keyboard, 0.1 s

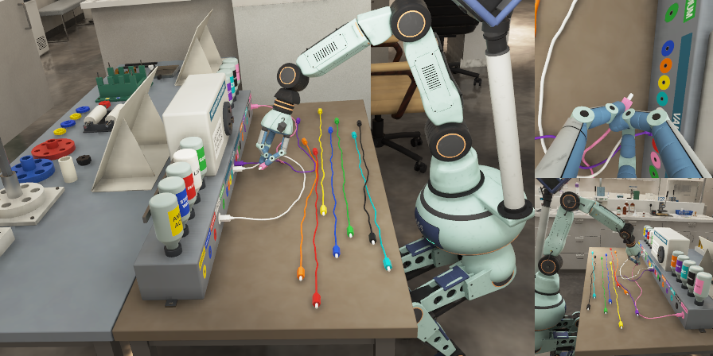R -66 687 1401, -39 87 -29, -85 -22 47, 5, tips 0 -7 145, -10 -6 126, -6 12 149. Base. Camera 767, -4 47 88, 100 9 0

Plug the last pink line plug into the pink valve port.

> w9 e4 x5
